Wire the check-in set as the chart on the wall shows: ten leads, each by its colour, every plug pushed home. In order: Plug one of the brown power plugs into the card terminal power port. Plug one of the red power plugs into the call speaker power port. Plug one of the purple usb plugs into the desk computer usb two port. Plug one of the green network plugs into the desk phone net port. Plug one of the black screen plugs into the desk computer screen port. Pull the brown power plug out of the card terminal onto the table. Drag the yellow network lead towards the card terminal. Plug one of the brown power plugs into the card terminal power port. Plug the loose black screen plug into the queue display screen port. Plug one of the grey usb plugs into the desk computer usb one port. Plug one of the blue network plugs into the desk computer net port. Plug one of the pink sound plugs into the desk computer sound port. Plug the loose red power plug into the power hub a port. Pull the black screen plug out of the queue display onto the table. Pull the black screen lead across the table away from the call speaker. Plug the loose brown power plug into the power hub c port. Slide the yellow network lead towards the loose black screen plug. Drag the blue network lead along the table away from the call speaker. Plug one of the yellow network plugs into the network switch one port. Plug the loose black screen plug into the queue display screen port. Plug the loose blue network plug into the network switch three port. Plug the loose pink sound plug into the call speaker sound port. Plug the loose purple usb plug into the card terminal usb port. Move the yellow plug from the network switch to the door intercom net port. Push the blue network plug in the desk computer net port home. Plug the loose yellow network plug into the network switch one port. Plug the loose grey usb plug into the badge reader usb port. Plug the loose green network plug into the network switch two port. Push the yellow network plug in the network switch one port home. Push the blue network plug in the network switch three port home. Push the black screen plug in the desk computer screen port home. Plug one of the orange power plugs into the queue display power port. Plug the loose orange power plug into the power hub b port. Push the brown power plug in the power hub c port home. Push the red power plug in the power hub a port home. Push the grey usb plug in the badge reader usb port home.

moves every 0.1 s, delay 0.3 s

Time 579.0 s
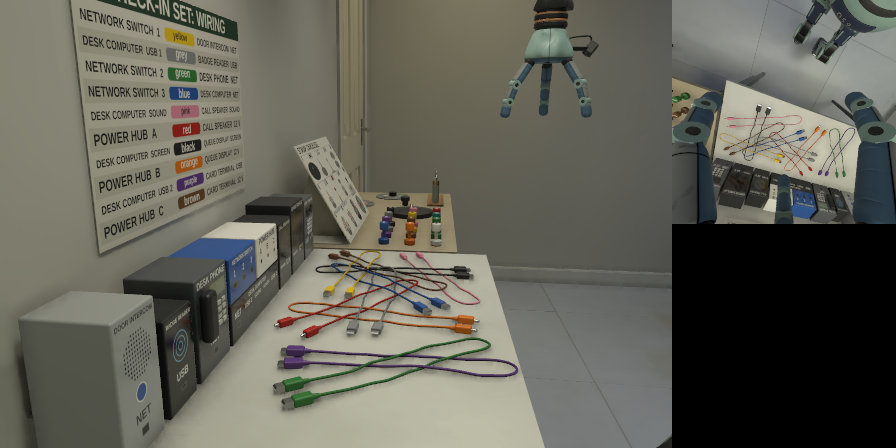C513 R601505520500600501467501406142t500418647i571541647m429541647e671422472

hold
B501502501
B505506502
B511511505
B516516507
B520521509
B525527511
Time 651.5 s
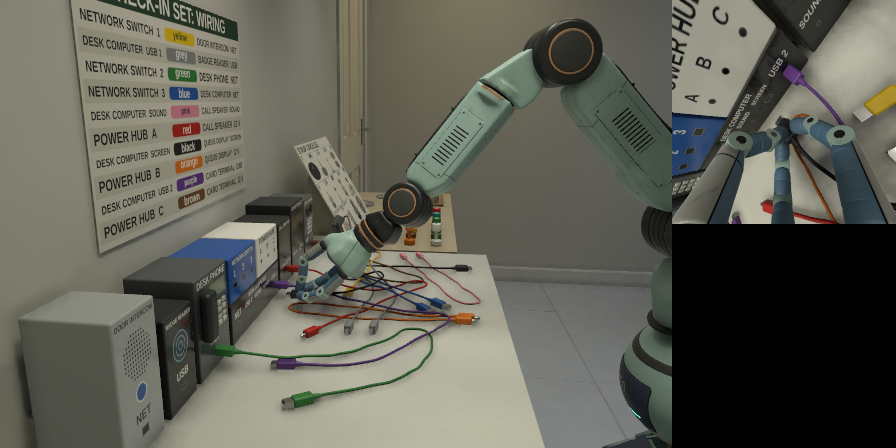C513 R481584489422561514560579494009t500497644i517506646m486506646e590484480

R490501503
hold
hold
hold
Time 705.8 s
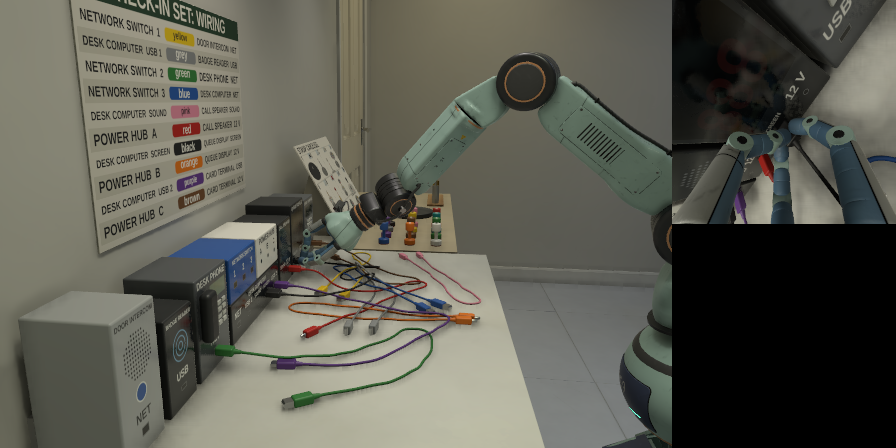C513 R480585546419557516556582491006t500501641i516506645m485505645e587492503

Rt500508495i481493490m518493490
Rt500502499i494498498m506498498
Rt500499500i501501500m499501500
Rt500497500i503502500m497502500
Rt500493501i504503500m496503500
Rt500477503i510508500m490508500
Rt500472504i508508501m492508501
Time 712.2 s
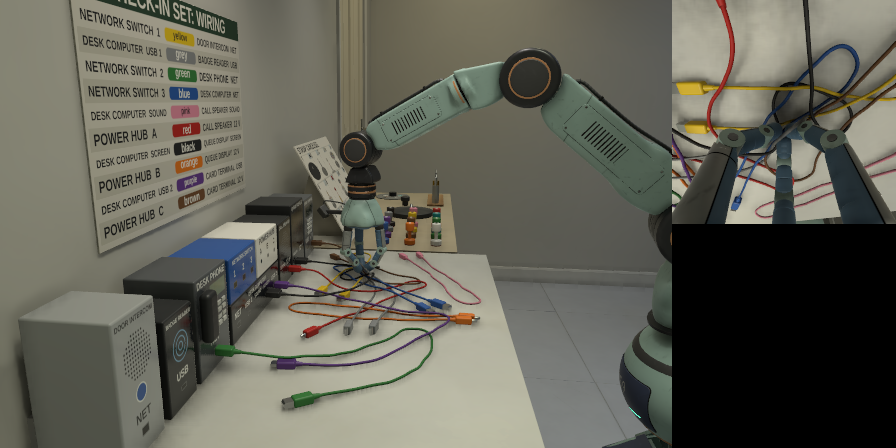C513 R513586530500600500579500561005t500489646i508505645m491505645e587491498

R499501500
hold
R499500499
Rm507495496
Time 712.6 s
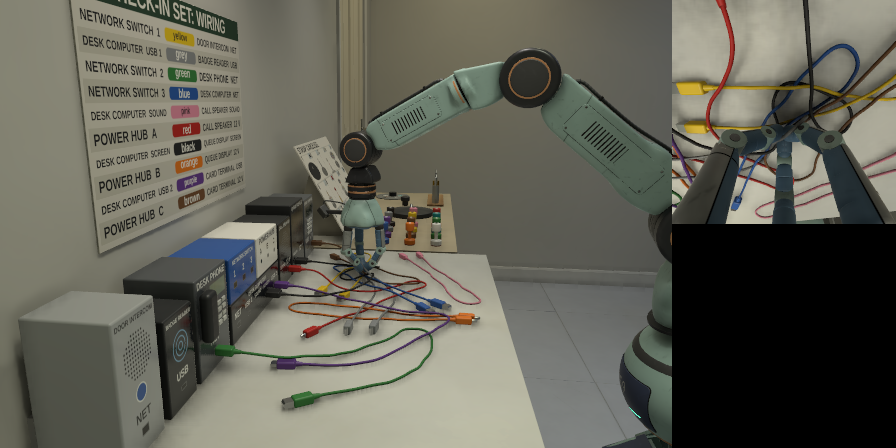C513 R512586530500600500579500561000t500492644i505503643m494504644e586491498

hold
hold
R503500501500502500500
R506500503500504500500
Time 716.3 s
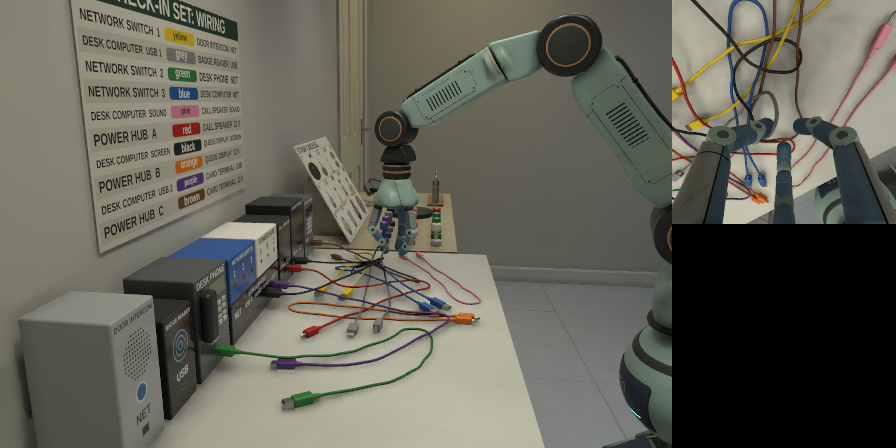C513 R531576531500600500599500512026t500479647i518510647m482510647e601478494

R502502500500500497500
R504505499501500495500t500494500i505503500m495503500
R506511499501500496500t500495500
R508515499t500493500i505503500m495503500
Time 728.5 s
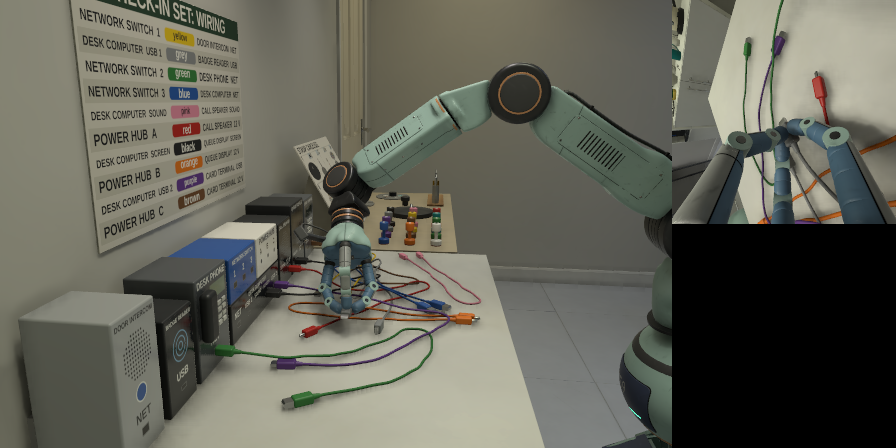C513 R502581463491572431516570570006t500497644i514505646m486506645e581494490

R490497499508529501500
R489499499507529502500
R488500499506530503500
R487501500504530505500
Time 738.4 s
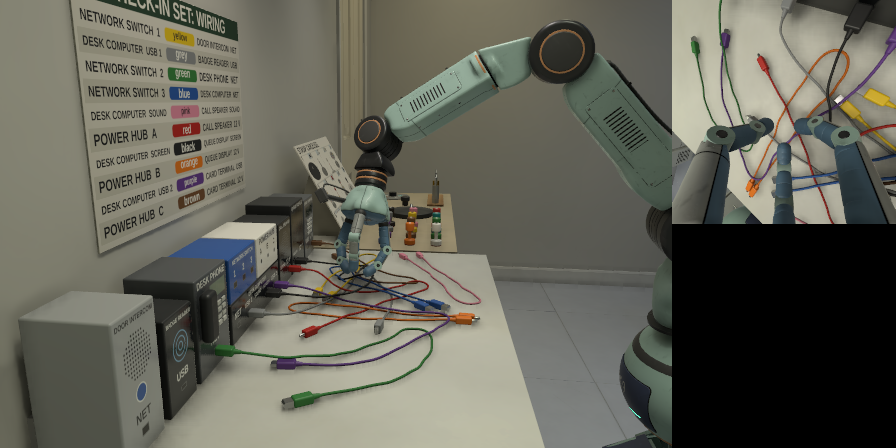C513 R511573488488587452514549586028t500478647i519511646m481511647e593483492

R521507511485474495500
R520507510485477495500
R516506508486480496500
R513505506486483497500
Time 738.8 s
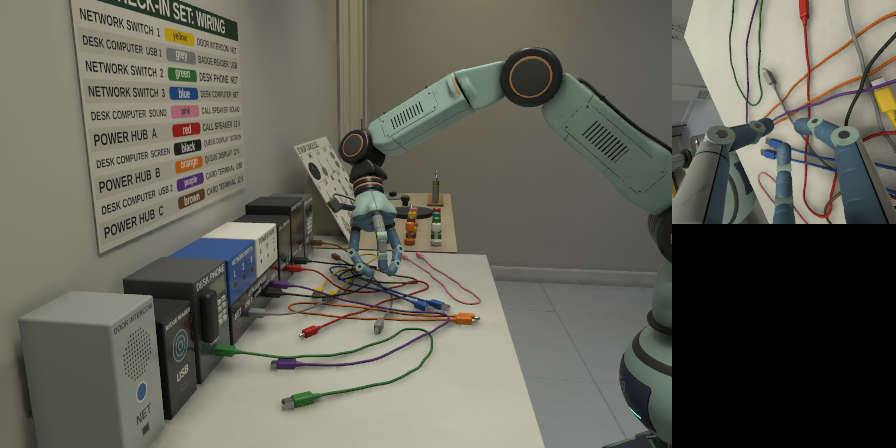C513 R522576492517577438485564575028t500478647i519511646m481511647e584494499

R511505503488487497500
R509508500492491498500
R508511498495495499500
hold
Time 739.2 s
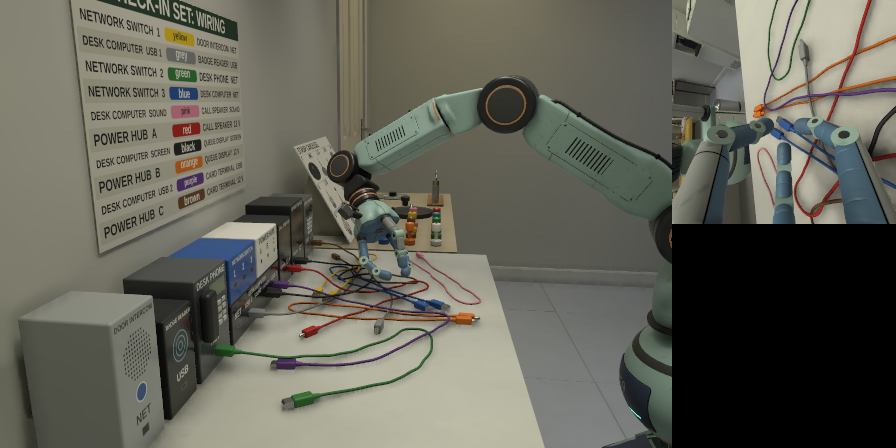C513 R529578495537563432471578555028t500478647i519511646m481511647e578504504

R501503500
hold
R500500500
hold
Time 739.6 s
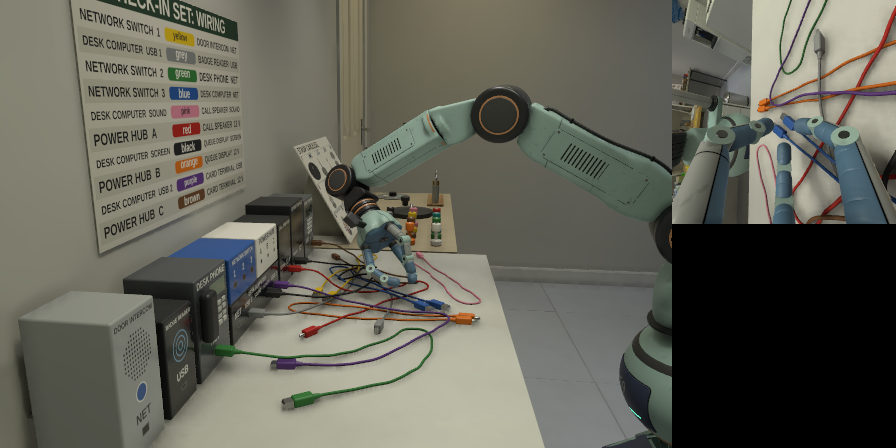C513 R531580494541559431469581551028t500478647i519511646m481511647e577506505

hold
R500505496504497502500
R501509493509494505500
R501511493510493507500
R500512495510494507500
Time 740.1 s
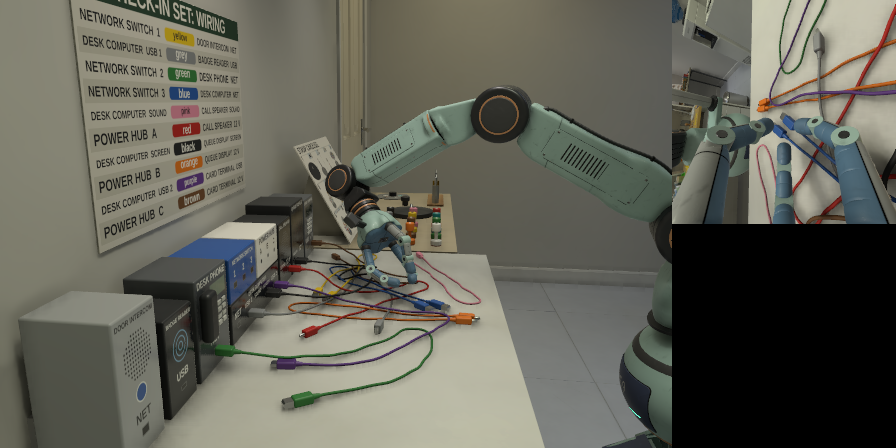C513 R531581494541561433468579552028t500478647i519511646m481511647e577506504

R500512497508495505500
R500510499505497503500
R500508499
R500506500
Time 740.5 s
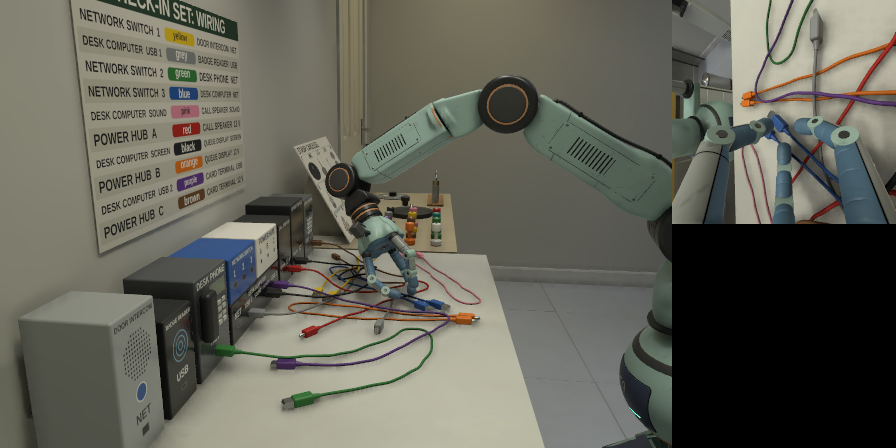C513 R531587492541574447455567559028t500478647i519511646m481511647e578501499

R503503501
R506501502
R508500502
R510500501
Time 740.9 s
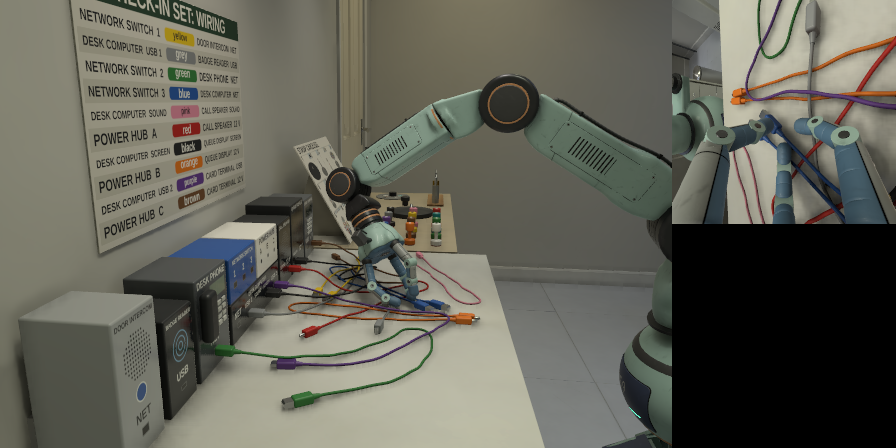C513 R532590492541575448454566559028t500478647i519511646m481511647e578501498

R509500497
R507500493
R505500492
R504500493
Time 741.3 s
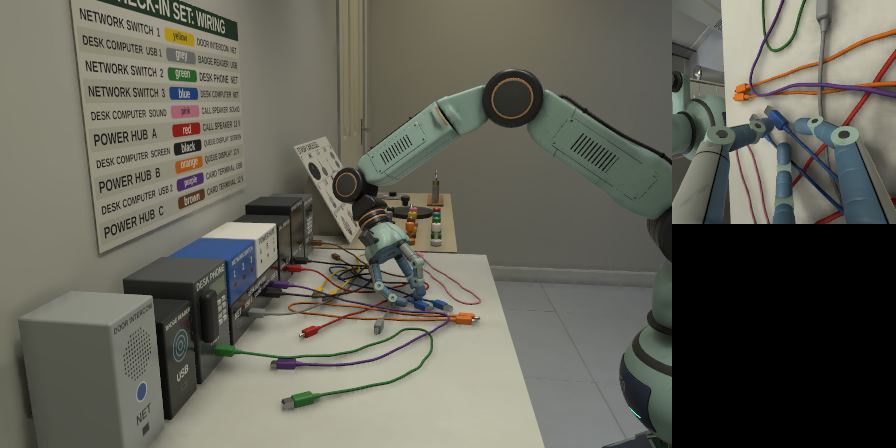C513 R535590492540575448454566560028t500478647i519511646m481511647e580498498

R502500494
Rt500505500i497498500m504497500
R500501499
R500502499t500505500i496498500m504497500
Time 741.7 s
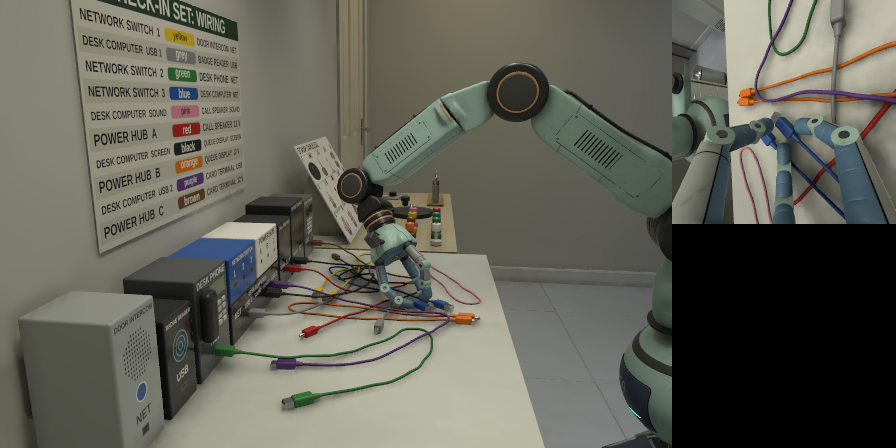C513 R537590489541575448454566560028t500478647i519511646m481511647e581497497

R500503499t500505500i496498500m505497500
R500503500t500505500i496498500m505498500
R500503500t500505500i501501501m501500500
R500503500t500505500
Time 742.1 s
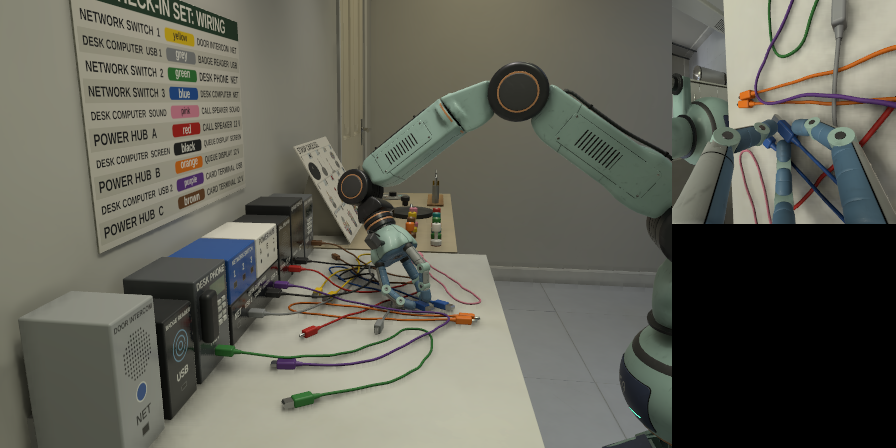C513 R537590489541575448454566560017t500484647i515508646m486508647e581497497

R501503499t500505500
R501504499t500503498i496500499m505499498
Rt500506496i492497497m510497496
R500503500501500500500
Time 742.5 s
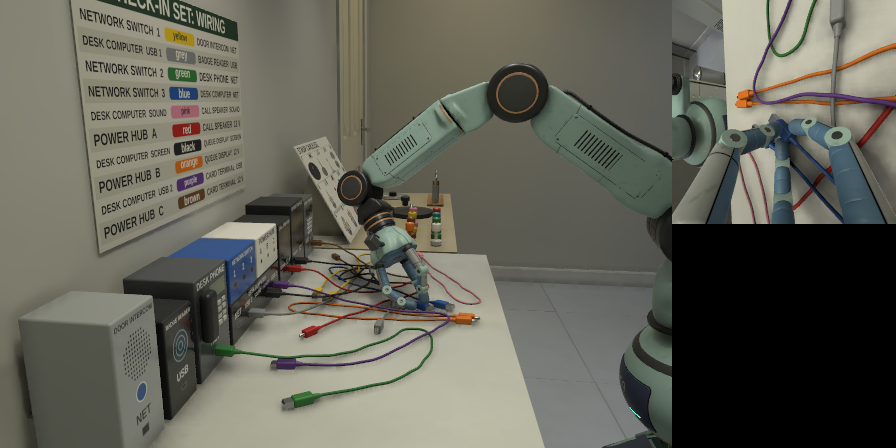C513 R537591489540575448454566559012t500489647i515506646m486506647e581497497

Ri491498497m510497496
Rt500507497m510497496
Rt500508497i489497496m512496495
Rt500509496i488496495m513495494
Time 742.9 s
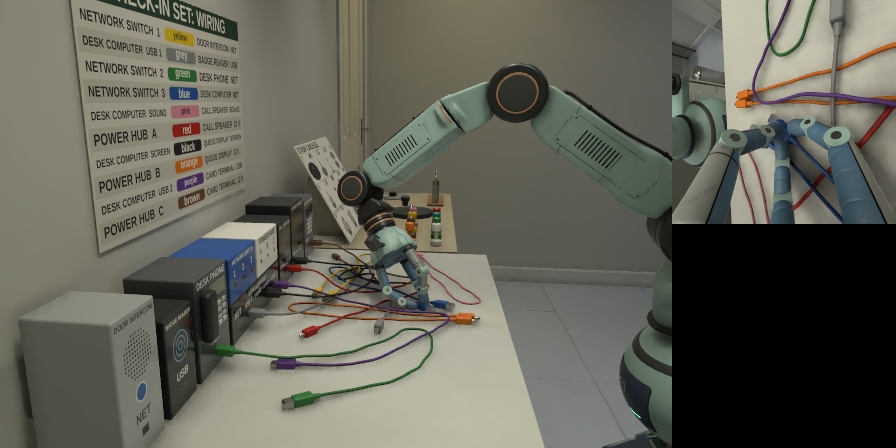C513 R537591489540575448454566560010t500489646i514505646m487505646e581497497

hold
Rt500511494i486495493m515494492
hold
Rt500512494i484494492m517493491
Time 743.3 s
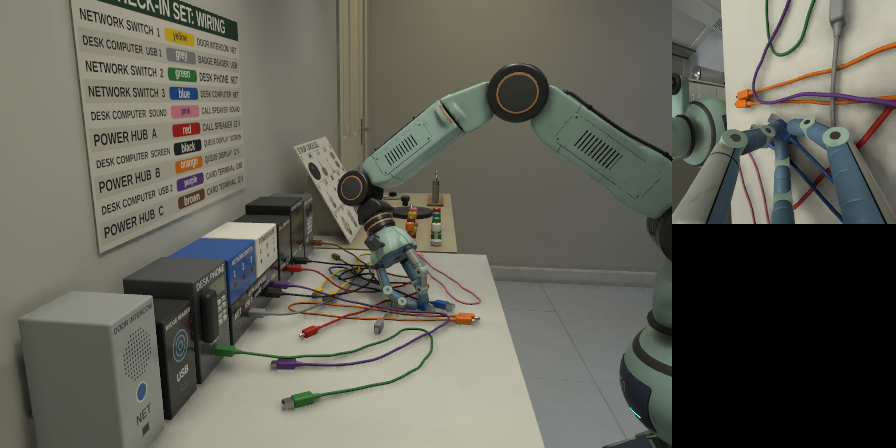C513 R537591489540575448454566560010t500490647i514505646m488504646e580497497

Rt500513494i483493491m518493490
hold
hold
R500500500
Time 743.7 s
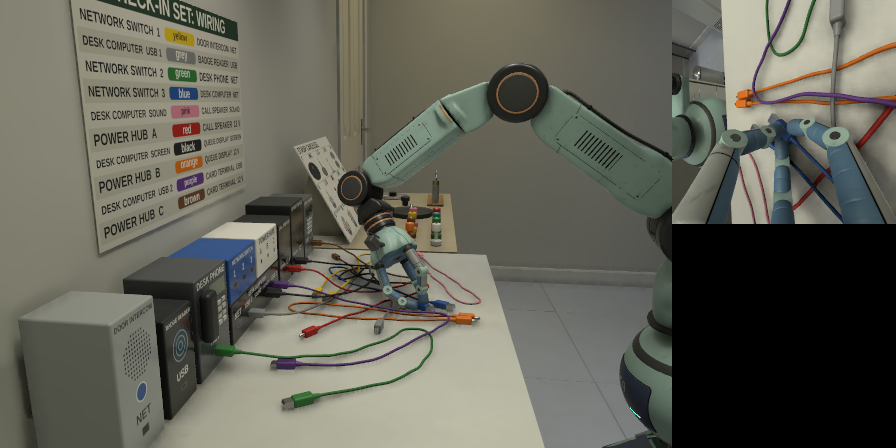C513 R537591489541575448454566560009t500490646i514505646m488504646e580497497

R500495500
R499486496500502500500
R497478491499506500500
R493477481498513500500m518493490
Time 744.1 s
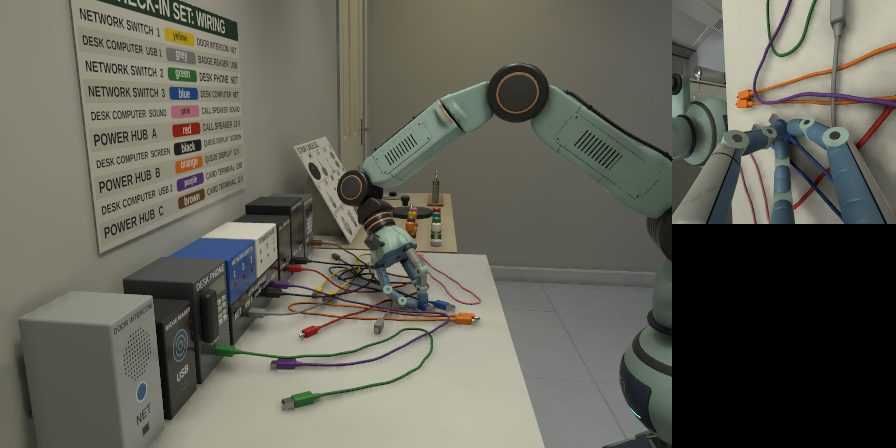C513 R537590489541575448454566560007t500494645i514505646m488504646e581497497

R489478472497520500500
R485482461496525500500
R483487454495528500500
R480491450495529500500
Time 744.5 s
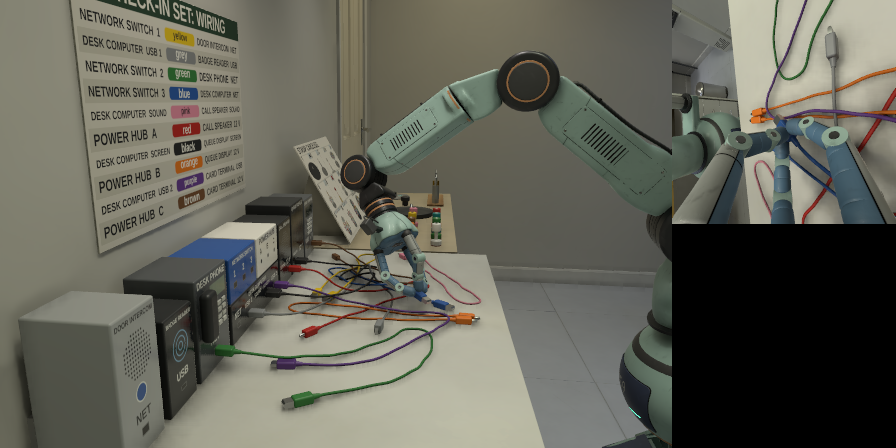C513 R534580480530574439466568566004t500498643i514504646m488504646e586490494

R478493448495530500500
R477496447495530500500
R476499449496530501500
R474500449496531501500
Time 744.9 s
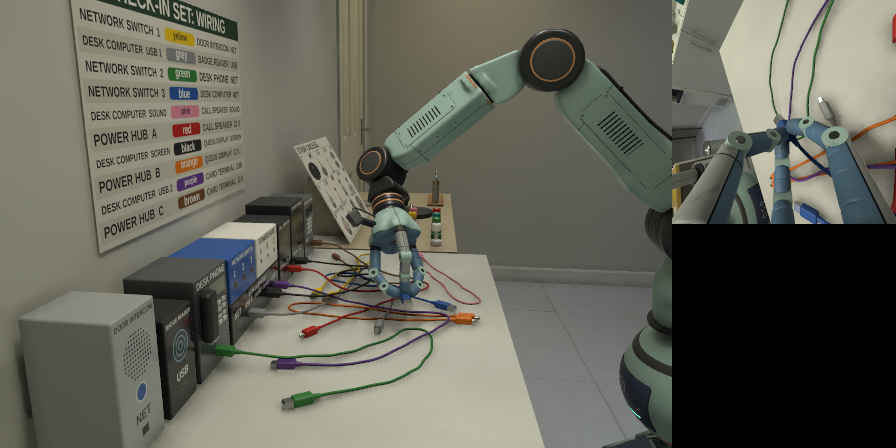C513 R524576458501569427496573569004t500498643i514503646m488504646e593483488

R474501453495530500500
R473502461496529500500
R472502473497527500500
R469503490501527498500
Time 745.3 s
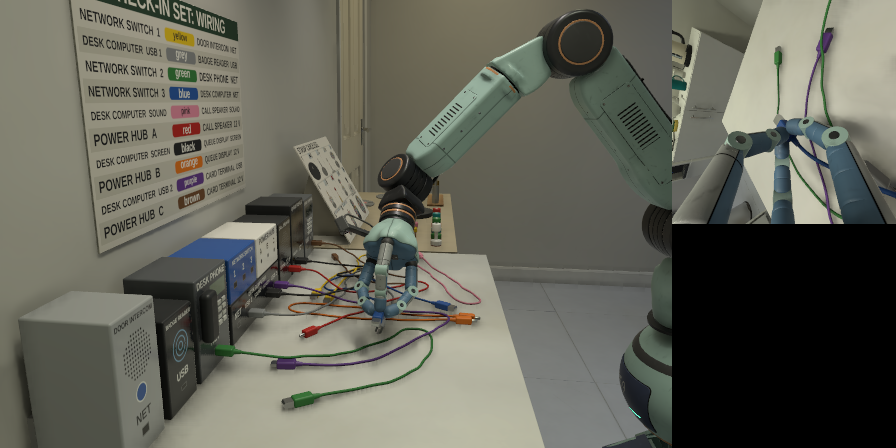C513 R510575435466563431528577557004t500498643i514503646m488504646e597478480

R467505506505527495500
R469506517506527495500
R473507523506528496500
R475507525505530497500
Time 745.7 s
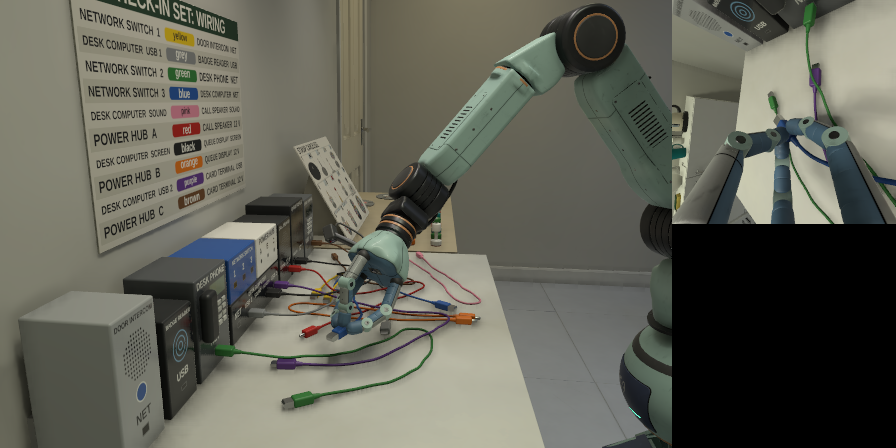C513 R498577432447566448549575545004t500498643i514503646m488504646e597479474

R477508525504531499500
R477509523503530502500
R478509520502528504500
R480507515501524506500
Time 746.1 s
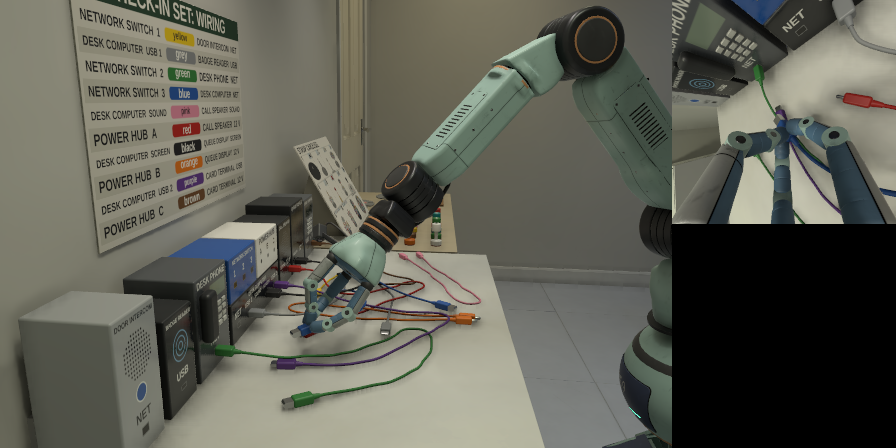C513 R487580443434571478568570523004t500498643i514503646m488504646e594480471

R482506511500521507500
R482506509500518507500
R484505506500513507500
R484504505500508505500
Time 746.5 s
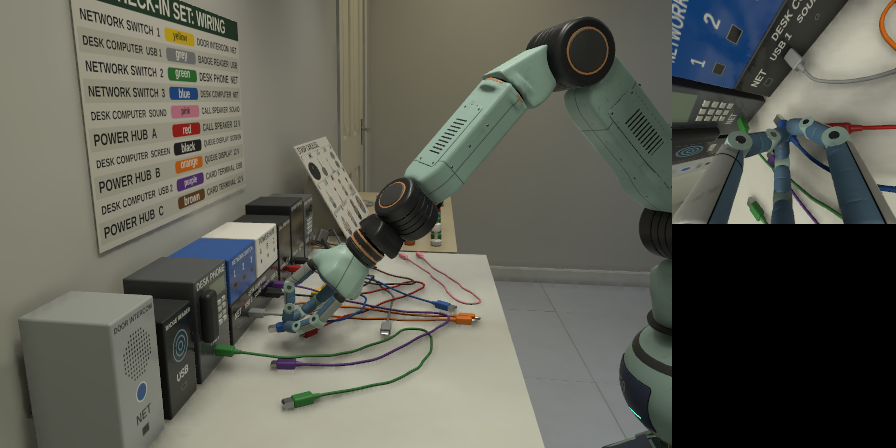C513 R478583451425567504567575498004t500498643i514503646m488504646e588486467

R484502504
R490501502
hold
R500500500
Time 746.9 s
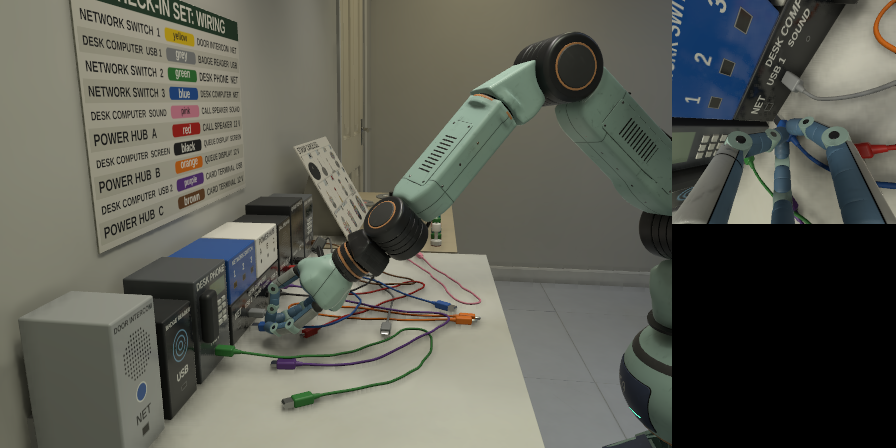C513 R471585454422562514561579489004t500498643i514503646m488504646e583491465

hold
hold
hold
hold
hold
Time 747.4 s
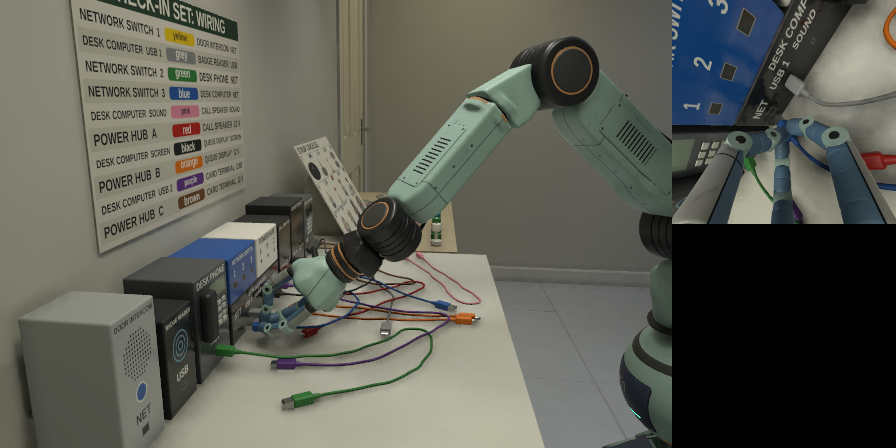C513 R470585454422561514561579489004t500498643i514503646m488504646e583491465

R499498502500501502500
R498496503500502504500
R497497502500502504500
R497499501
